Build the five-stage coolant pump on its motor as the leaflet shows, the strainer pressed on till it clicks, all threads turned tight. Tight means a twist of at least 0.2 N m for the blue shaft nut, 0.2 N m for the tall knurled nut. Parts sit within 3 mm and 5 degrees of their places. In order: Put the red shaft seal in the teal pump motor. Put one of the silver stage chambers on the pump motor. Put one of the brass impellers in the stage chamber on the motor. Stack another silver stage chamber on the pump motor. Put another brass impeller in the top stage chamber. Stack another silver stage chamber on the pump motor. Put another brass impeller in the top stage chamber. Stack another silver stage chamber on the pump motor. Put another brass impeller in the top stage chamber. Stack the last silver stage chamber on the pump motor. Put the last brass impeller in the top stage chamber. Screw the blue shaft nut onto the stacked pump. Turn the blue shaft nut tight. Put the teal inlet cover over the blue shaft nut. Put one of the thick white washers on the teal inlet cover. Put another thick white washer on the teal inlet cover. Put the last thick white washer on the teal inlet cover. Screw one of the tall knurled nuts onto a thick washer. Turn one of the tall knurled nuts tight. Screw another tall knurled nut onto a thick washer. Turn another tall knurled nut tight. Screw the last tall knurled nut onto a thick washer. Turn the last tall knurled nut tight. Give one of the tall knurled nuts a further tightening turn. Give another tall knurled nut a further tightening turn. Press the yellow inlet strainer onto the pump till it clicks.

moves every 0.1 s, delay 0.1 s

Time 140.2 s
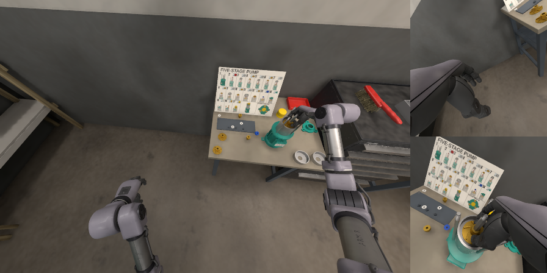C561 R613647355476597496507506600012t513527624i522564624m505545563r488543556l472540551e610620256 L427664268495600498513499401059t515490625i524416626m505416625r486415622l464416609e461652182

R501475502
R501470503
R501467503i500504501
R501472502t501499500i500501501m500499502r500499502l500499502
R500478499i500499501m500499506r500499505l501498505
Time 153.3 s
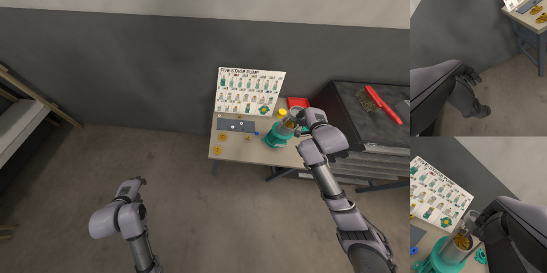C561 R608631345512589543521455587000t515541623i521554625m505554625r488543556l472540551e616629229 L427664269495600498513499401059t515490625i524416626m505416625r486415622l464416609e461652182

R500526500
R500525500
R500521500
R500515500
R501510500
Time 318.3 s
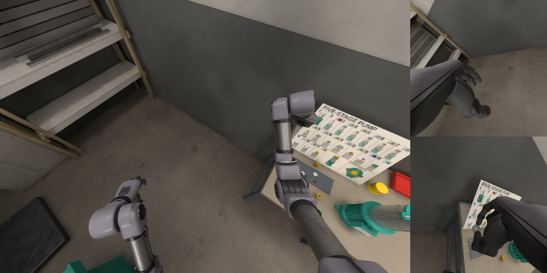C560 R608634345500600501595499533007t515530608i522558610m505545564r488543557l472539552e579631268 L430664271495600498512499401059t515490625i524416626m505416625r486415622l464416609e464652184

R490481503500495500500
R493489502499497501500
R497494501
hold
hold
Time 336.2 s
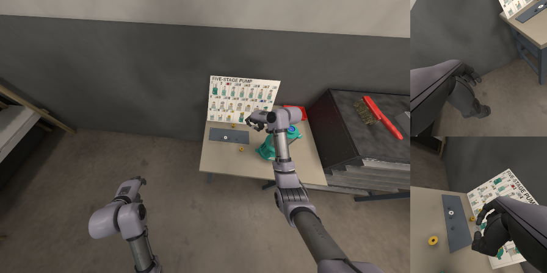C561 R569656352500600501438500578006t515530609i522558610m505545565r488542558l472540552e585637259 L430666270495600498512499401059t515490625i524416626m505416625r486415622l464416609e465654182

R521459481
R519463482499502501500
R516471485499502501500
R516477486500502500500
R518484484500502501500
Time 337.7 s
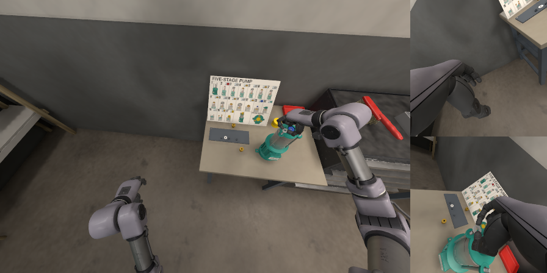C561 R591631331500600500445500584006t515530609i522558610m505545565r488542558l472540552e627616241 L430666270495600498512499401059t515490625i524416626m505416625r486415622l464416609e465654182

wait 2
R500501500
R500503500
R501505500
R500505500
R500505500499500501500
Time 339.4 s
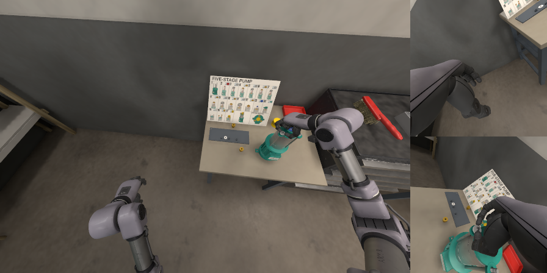C561 R591637331499600499445500584006t515530609i522558610m505545565r488542558l472540552e626619239 L430666270495600498512499401059t515490625i524416626m505416625r486415622l464416609e465654182

R500504500
R500504500
hold
hold
R500500500
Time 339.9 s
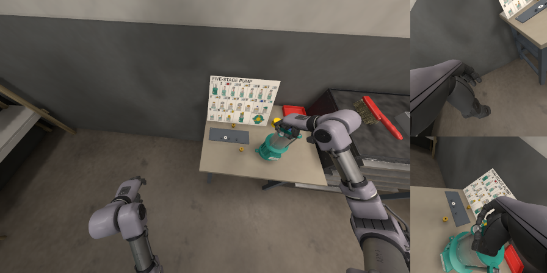C561 R591639331499600500445500584006t515530609i522558610m505545565r488542558l472540552e626620239 L430666270495600498512499401059t515490625i524416626m505416625r486415622l464416609e465654182

hold
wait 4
Rt501503499i500498499
Rt501500500i500499500
Rt500499500i500501500
hold
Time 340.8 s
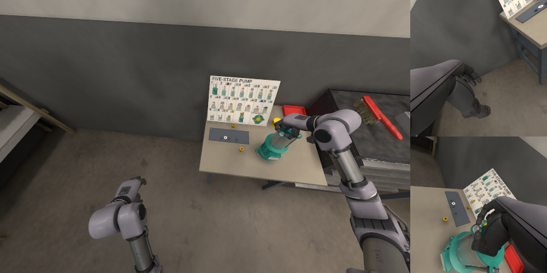C561 R591639331499600499445500584007t515530609i522558610m505545565r488542558l472540552e626620239 L430666270495600498512499401059t515490625i524416626m505416625r486415622l464416609e465654182

Rt499498500i500502500
Rt500496500i501506500m500499504r500499504l500499503
Ri500506500m500499507r500499505l500499504
Rt500499500m500499507r500498506l500499505
Rt500501500m500500505r500499504l500499504
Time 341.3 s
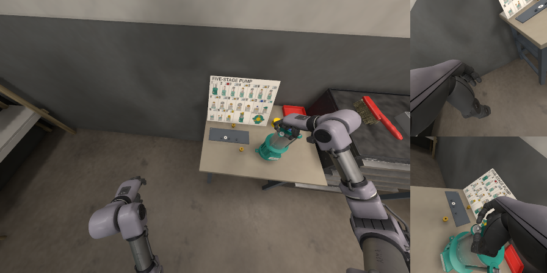C561 R591639331499600499445500584013t515526609i522565610m505544570r489541562l473539556e626620239 L430666270495600498512499401059t515490625i524416626m505416625r486415622l464416609e465654182

Rr500499503
R500496500
R500490500r500500501l500500501
R500486500
R499486501500501500500
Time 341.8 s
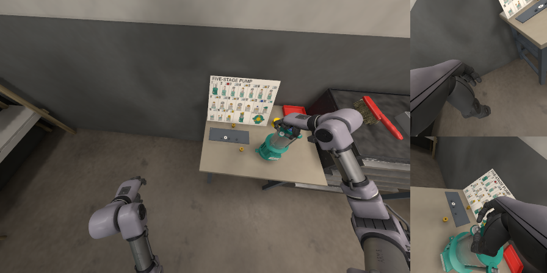C561 R591636331499600499445500584012t515527609i523565610m505544574r489540566l473538559e627618240 L430666270495600498512499401059t515490625i524416626m505416625r486415622l464416609e465654183

R494490504500502500500t500497500i500503500
R487496508500504500500i500504500
R480503511500505500500
R476511513500507500500
R475519515500507500500
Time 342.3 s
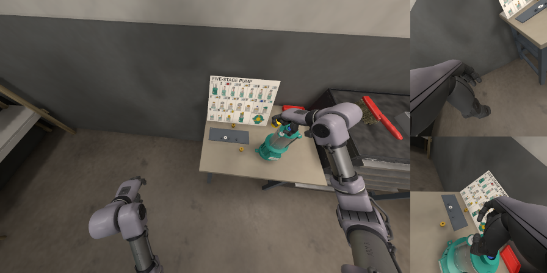C561 R584632334499600500450500586017t515525609i523569610m505544574r489540566l473538559e615624246 L428665270494600498512499401059t515490625i524416626m505416625r486415622l464416609e462653183

R474526515500507499500
R473533515500508499500
R470538516500509499500
R470540517500509499500
R469542518501509499500
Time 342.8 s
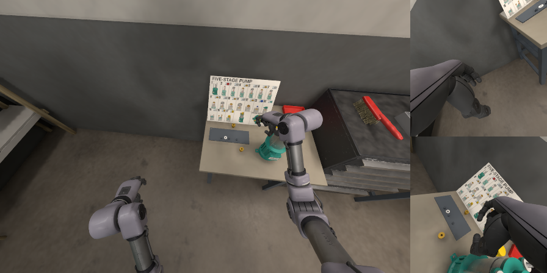C561 R572648342499600499463500593017t515524609i523569610m505544574r489540566l473538559e587641252 L430666270494600498512499401059t515490625i524416626m505416625r486415622l464416609e465654183

R469542518501509499500
R469542518500509499500
R470542518500509499500
R470542518501509499500
R471540517501509500500
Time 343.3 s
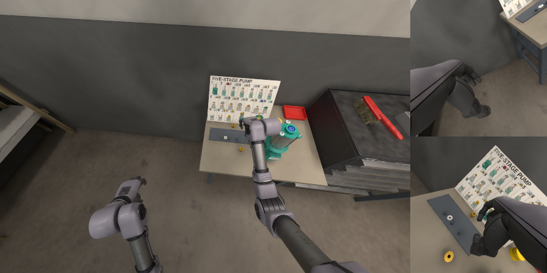C561 R554671353500600499480501598017t515524609i523569610m505544574r489540566l473538559e557645253 L430665270494600498512499401059t515490625i524416626m505416625r486415622l464416609e465654183

R474537516501508500500
R478531514501507499500
R482526512501506499500
R487519508501504500500
R492513505501503500500
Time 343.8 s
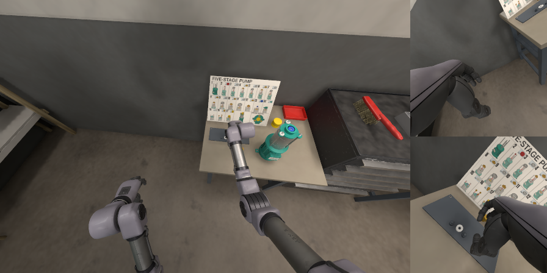C561 R542687359500600499491501600017t515524609i523569610m505544574r489540566l473538559e547642255 L430666270494600498512499401059t515490625i524416626m505416625r486415622l464416609e465654183

R496508503
hold
R500501501
hold
hold
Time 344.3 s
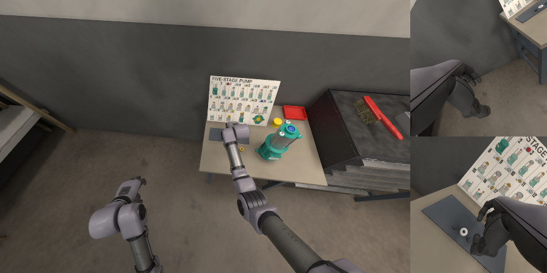C561 R540691361500600500494500600017t515524609i523569610m505544574r489540566l473538559e545641256 L430666270495600498512499401059t515490625i524416626m505416625r486415622l464416609e465654182

hold
R498505500500503500500
R495511500500505500500
R493514499500505500500
R493516499500505500500
R495516499
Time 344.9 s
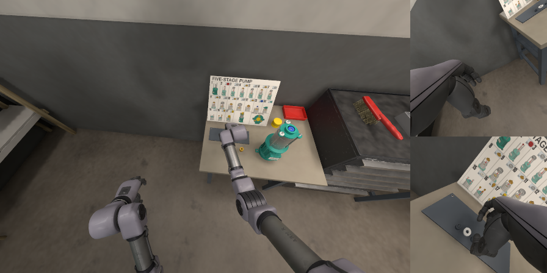C561 R538696361500600500500500600017t515524609i523569610m505544574r489540566l473538559e543641256 L430666270495600498512499401059t515490625i524416626m505416625r486415622l464416609e465654182

R497515500501502500500
R499512500
R499510500
R500505500
hold
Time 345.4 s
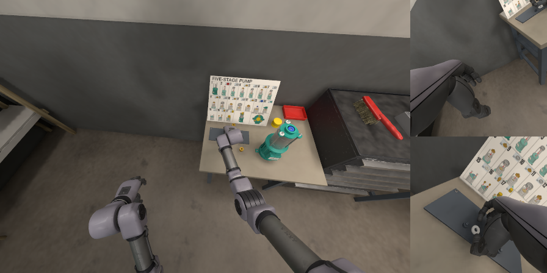C561 R537702361500600500503500600017t515524609i523569610m505544574r489540566l473538559e543640257 L430666270495600498512499401059t515490625i524416626m505416625r486415622l464416609e465654183

hold
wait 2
R500501500
R500502500
R500502500
R500502500
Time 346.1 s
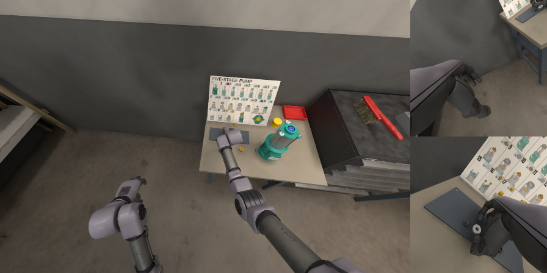C561 R537703361500600501503499600017t515524609i523569610m505544574r489540566l473538559e543640257 L430666270495600498512499401059t515490625i524416626m505416625r486415622l464416609e465654182

R500502500
R500502500
R500502500
R500500500
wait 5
Rt500501500i500499500
Rt500504500i499496500
Rt500505500i499495500
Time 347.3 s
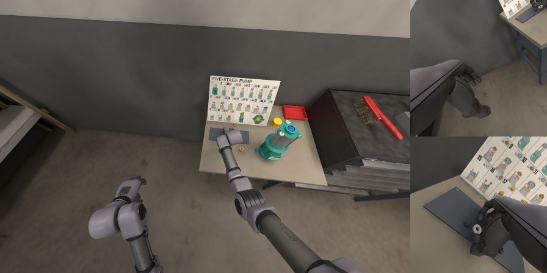C561 R537703361500600501503499600017t515524609i523569610m505544574r489540566l473538559e543640257 L430666270495600498512499401059t515490625i524416626m505416625r486415622l464416609e465654182

Ri499495500
Ri499495500
Ri499495500
Rt500502500i499495500
Rt500503500i499495500
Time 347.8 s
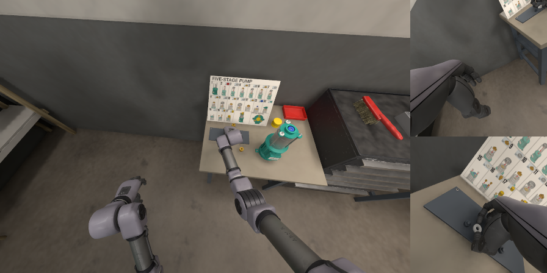C561 R537703361500600501503499600007t515529609i522560610m505544574r489540566l473538559e543640257 L430666270495600498512499401059t515490625i524416626m505416625r486415622l464416609e465654182

Rt500500499i500499499
Rt501503498i500497497m500500498r500500498l500500499
Ri500496497m500500497r500500497l500500497
Rt501505499m500500497r500500497
Ri500496499m500500497r500500497l500500498
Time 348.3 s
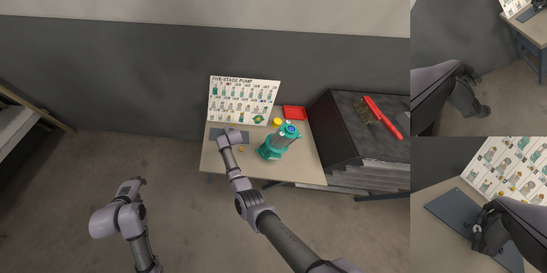C561 R537703361500600501503499600006t515530608i522559609m505544571r489540564l473538557e543640257 L430666270495600498512499401059t515490625i524416626m505416625r486415622l464416609e465654182

Rm500500497r500500497l500500498
Rm500500497r500500497l500500498
hold
R500497499m500500497r500501498l500501498
R501490499
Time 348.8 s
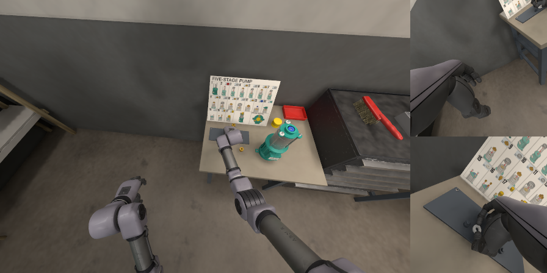C561 R537703361500600501503499600006t515530608i522558610m505544567r489540559l473538555e543640257 L430666270495600498512499401059t515490625i524416626m505416625r486415622l464416609e465654182

R503483499
R506478498500501500500m500501499r500501499l500501499
R512474495499502500500
R518471493499503500500
R524466490500503500500
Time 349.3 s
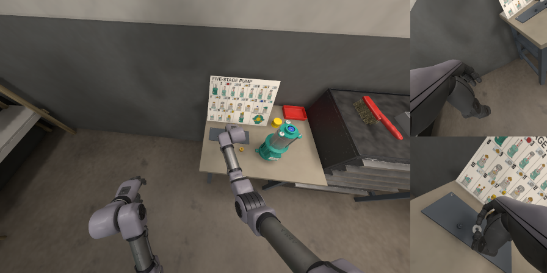C561 R539694360500600500504500600006t515530609i522559610m505545565r488542558l472539553e543642254 L430665270495600498512499401059t515490625i524416626m505416625r486415622l464416609e465654182

R527462488500503500500
R530460487499504500500
R531458487499504500500
R532458487500504500500
R533457487500504500500
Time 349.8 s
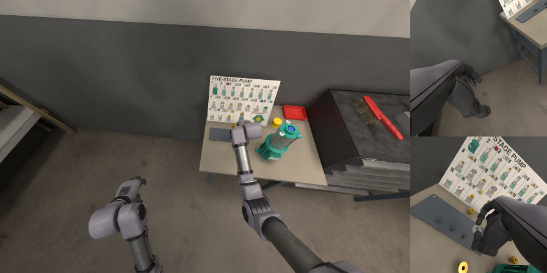C561 R555671353500600500512500599006t515530609i522559610m505545565r488542558l472540553e553646250 L430665270495600498512499401059t515490625i524416626m505416625r486415622l464416609e465654182

R532458487499504500500
R532457487499504500500
R532458487499505500500
R533457486499505500500
R533460487499504500500
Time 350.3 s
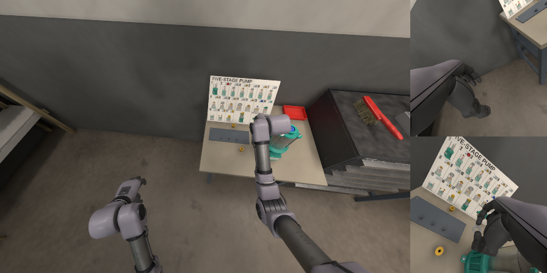C561 R572649345500600500520500598006t515530609i522559610m505545565r488542558l472540553e569644254 L430666270495600498512499401059t515490625i524416626m505416625r486415622l464416609e465654182

R534462487500504500500
R533468487500504500500
R530475487499504500500
R529485487499504500500
R529493487500504500500
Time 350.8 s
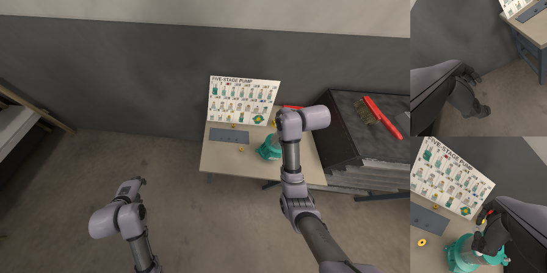C561 R587632339500600500527500596006t515530609i522559610m505545565r488542558l472540553e589637254 L428665270495600498512499401059t515490625i524416626m505416625r486415622l464416609e462653183

R533498486500504500500
R537499485500505500500
R535499485500505500500
R530500487500504500500
R522500490
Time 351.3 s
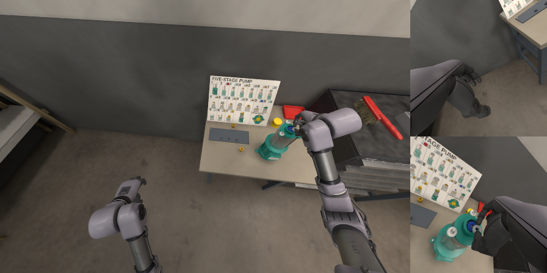C561 R607631331500600500535500594006t515530609i522559610m505545565r488542558l472540553e621625239 L431666270495600498512499401059t515490625i524416626m505416625r486415622l464416609e464654182

R515500494500502501500
R508500497
hold
R500500500
hold
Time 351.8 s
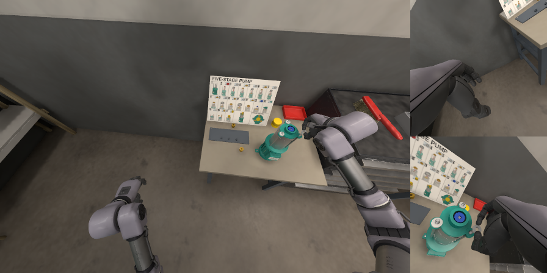C561 R610631329499600500537501593006t515530609i522559610m505545565r488542558l472540553e628615234 L428665270495600498512499401059t515490625i524416626m505416625r486415622l464416609e462653183

hold
hold
hold
hold
R500502500
R500505500500500501500
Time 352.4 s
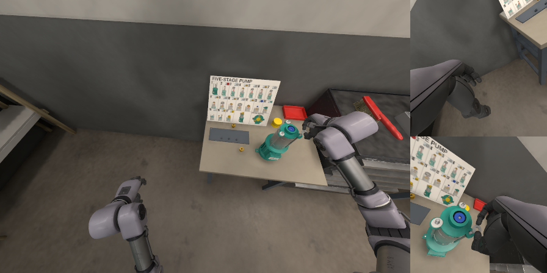C561 R612632328500600500537500593006t515530609i522559610m505545565r488542558l472540553e631615234 L431666270495600498512499401059t515490625i524416626m505416625r486415622l464416609e465654182

R500506500
R500505500
R500505500
R500504500
R500504500
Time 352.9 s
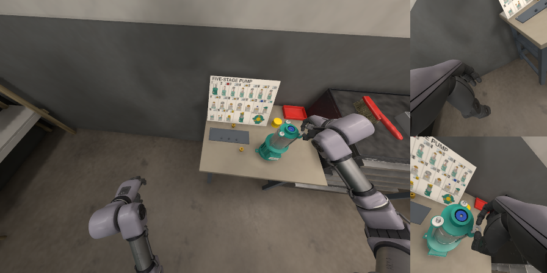C561 R612634328499600500537501593006t515530609i522559610m505545565r488542558l472540553e631616233 L430666270495600498512499401059t515490625i524416626m505416625r486415622l464416609e465654182

R500504500
R500504500
R500504500
R500504500
R500504500
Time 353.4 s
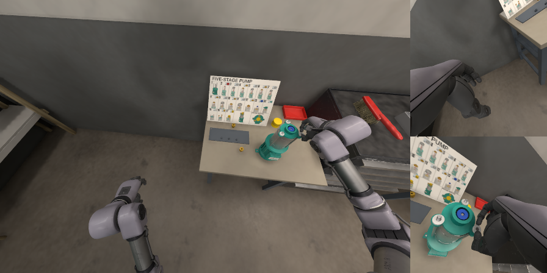C561 R612636328499600500537501593006t515530609i522559610m505545565r488542558l472540553e630618233 L430666270495600498512499401059t515490625i524416626m505416625r486415622l464416609e465654183

R500504500
R500504500
R500504500
R500504500
hold
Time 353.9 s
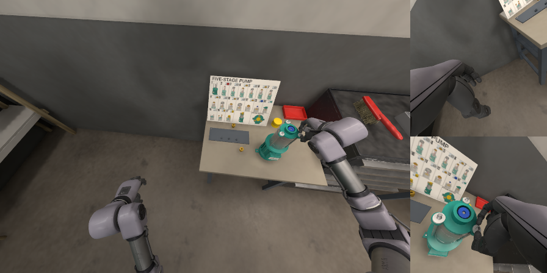C561 R612638329499600500537501593006t515530609i522559610m505545565r488542558l472540553e629619232 L430666270495600498512499401059t515490625i524416626m505416625r486415622l464416609e465654182

hold
Rt500504498
R500500500500500501500t500502499i500498499
R500499500t501500500i500501500
R500493500t500499500
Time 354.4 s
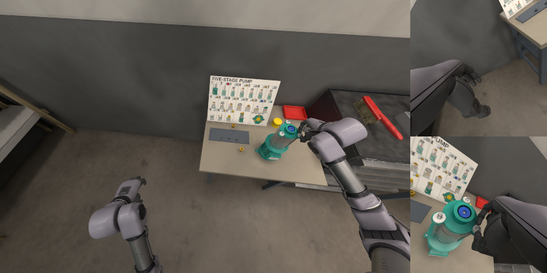C561 R612639329498600500537501593006t515530608i522559610m505545565r488542558l472540553e629619232 L430666270495600498512499401059t515490625i524416626m505416625r486415622l464416609e465654182

R500486500i500501500
R500480500t500497500i501504500m500499503r500499502l500499502
R500478500t500496500i500506500m500499505r500499505l500499504
R500481500t500498500m500500506r500499506l500499505
R500487500m500500506r500499505l500499504
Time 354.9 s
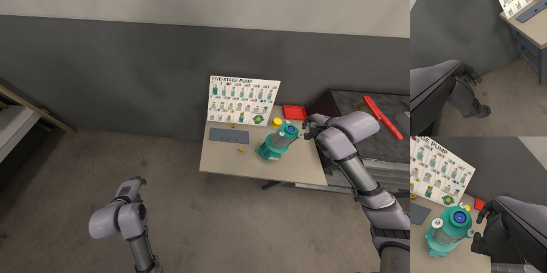C561 R612629328498600500537501593012t515527608i522565610m505544569r489541562l473538556e633612234 L430666270495600498512499401059t515490625i524416626m505416625r486415622l464416609e465654182

R500494500r500500503l500499503
Rr500500502
Rm500500501
R500500500
B500500501
B500500508
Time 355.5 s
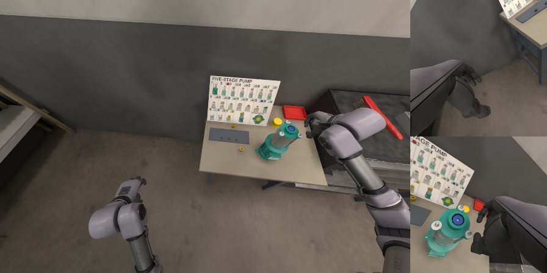C561 R612628329498600500537501593013t515527608i523565610m505544574r489540566l473537559e633611235 L430666270495600498512499401059t515490625i524416626m505416625r486415622l464416609e465654182

B500500520
B501501536
B501501550
B501502561
B501502568
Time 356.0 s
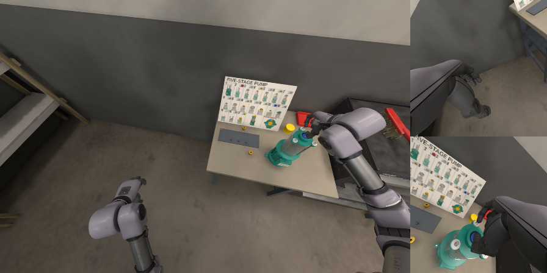C561 R608626329498600500535501594013t515527608i523565610m505544574r489540566l473537559e632609233 L428664267495600498514499401059t515490625i524416626m505416625r486415622l464416609e463652182

B502502572
B502501575
B502501573
B501501567
R500500500500500501500 B501501558
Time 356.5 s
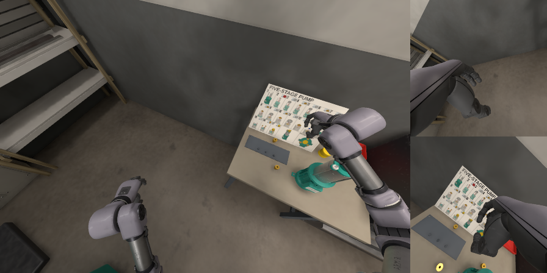C561 R603625337498600499531501595013t515527608i523565610m505544574r489540566l473537559e630609244 L426663267495600498519499402059t515490625i524416626m505416625r486415622l464416609e465651181

B501501547
B501501535
B500501521
hold
hold
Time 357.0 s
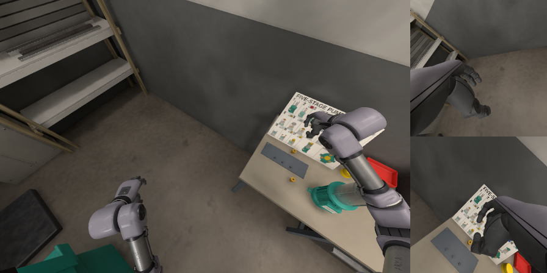C560 R608627329497600499537502593013t515527608i523565610m505544574r489540566l473537559e629610235 L426665271495600498512499401059t515490625i524416626m505416625r486415622l464416609e460653183

hold
hold
hold
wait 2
Ri500501501m500500501
Rt500496506i500507508m500500508
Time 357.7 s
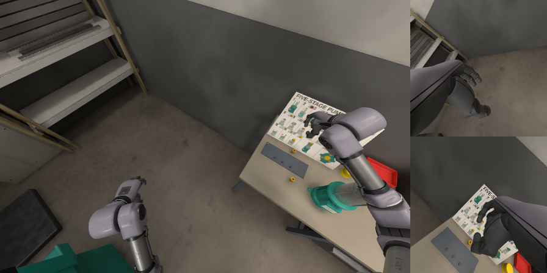C560 R608627329497600499537502593013t515527608i523566610m505544574r489540566l473537559e629610235 L426665271495600498512499401059t515490625i524416626m505416625r486415622l464416609e460653184

Rt499483514i502521515m500506528
Rt500469514i502529513m500533545
Rt500467507i503529504m500557539
Ri501516500
Ri501508498m500530503
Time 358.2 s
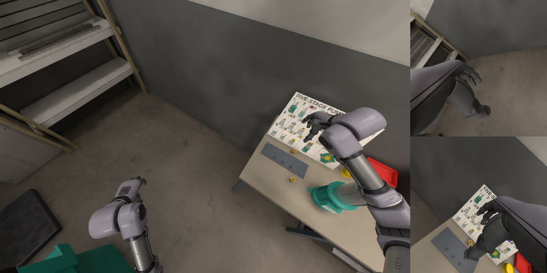C560 R608627329497600499537502593086t515493624i525601625m505587625r489540566l473537559e629610235 L426665271495600498512499401059t515490625i524416626m505416625r486415622l464416609e460653184

Rm500512499
Rm500506500
Ri500501500
hold
R501503502500499500500t500503501i499491501m500495500
R503508506500497500500t500506501i499488501m500492500
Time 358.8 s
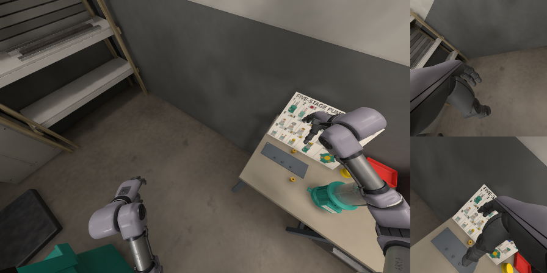C560 R609627329497600499537502593096t515488623i526603625m505605625r489540566l473537559e629610235 L426665271495600498512499401059t515490625i524416626m505416625r486415622l464416609e460653184

R505514512500494500500t500509501i499487500m500489500
R508521518500492500500t500510500i499490500m500489500
R511528522500489499500t500510500i499490500m500489500
R514534525501487499500t500511500i499490500m500490500
R517540525501485499500t500511500i499489500m500490500
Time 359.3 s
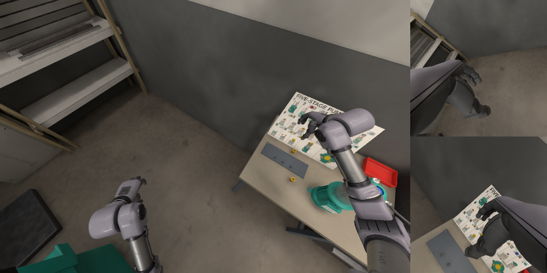C560 R613639339498600499521502598066t515504624i524583625m505587625r489540566l473537559e621620239 L426665271495600498512499401059t515490625i524416626m505416625r486415622l464416609e460653184

R520544522501483499500t500511500i499495500m500490500
R522545516501482499500t500511500i500495500
R525546508501482499500t500504500i500497500m500495500
R527545499501483499500t500503500m500496500
R528544491501483499500t500499500i500499500m500499500
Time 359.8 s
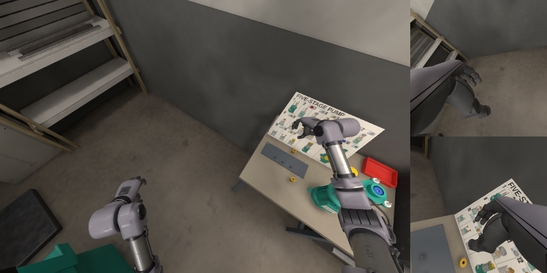C560 R624661346499600499492501600045t515516624i523575625m505577625r489540566l473537559e617623242 L426665271495600498512499401059t515490625i524416626m505416625r486415622l464416609e460653184

R528541486501484500500t500505500i500497500m500498500r500500499l500500499
R525535485501486500500t500501500i500499500r500500501l500500501
R522530485501488499500t500501500r500500501l500500501
R517524487501491499500t500501500i500501500
R513518490500493500500t500501500
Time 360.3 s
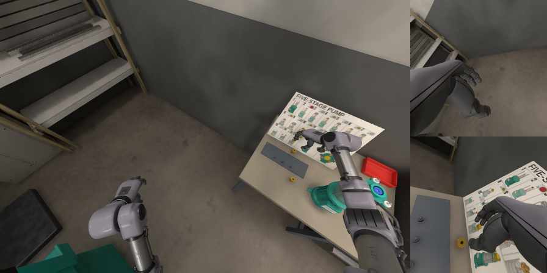C560 R637681338500600500465500594040t515519624i523574625m505574625r489540566l473537560e619621242 L426665271495600498512499401059t515490625i524416626m505416625r486415622l464416609e460653184

R509512493500495500500
R505506496500497500500
R502503498
hold
hold
